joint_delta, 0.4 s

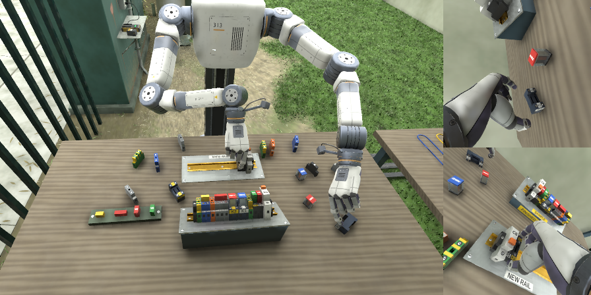R joints 56 14 -61 96 24 -93 60, 589 -2 42, 1 1 -100, 100 1 1, 33, tips 15 15 124, 13 81 125, 6 45 63, -10 43 56, -22 41 51. L joints 80 32 -89 51 75 -26 -44, 830 286 60, 58 39 -72, -56 83 -1, 54, tips 15 1 124, 15 -93 125, 6 -44 74, -10 -40 66, -22 -39 60. Torso joints 665. Base. Camera 1140 -158 693, -68 11 -72, 10 99 5

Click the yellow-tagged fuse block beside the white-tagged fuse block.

R487498492483489522500485t504543486i507458487m500499500r500500500l500500500 L497492503484515500481500t500500500i500500500m500500500r500500500l500500500 B500500500
